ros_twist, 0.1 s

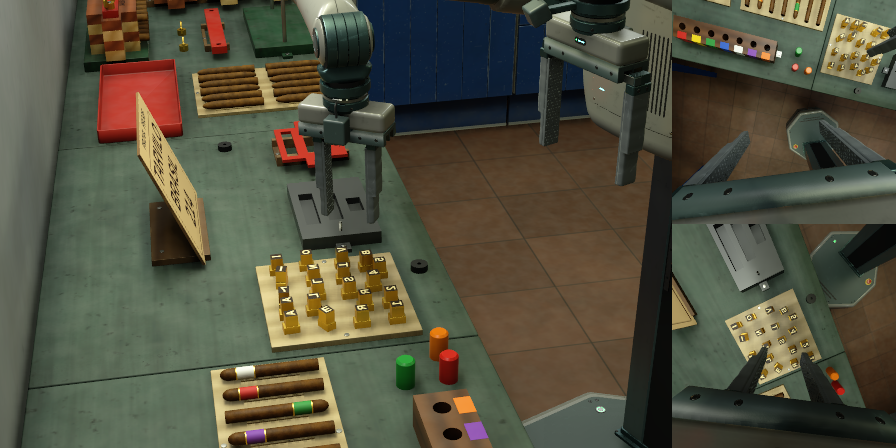R 622 -54 162, -2 0 -100, -58 81 1, 60. L 460 250 325, 0 0 -100, 0 -100 0, 128. Base. Camera 1361 1184 921, -44 -76 -48, -86 51 -3

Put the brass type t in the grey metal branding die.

right_twist: {linear: {x: 0.031, y: 0.018, z: -0.044}, angular: {x: -0.06, y: -0.06, z: 0.25}}
right_gripper: {position: 0.060}
left_twist: {linear: {x: 0.000, y: 0.000, z: 0.000}, angular: {x: 0.00, y: 0.00, z: 0.00}}
left_gripper: {position: 0.128}
cmd_vel: {linear: {x: 0.000, y: 0.000}, angular: {z: 0.00}}
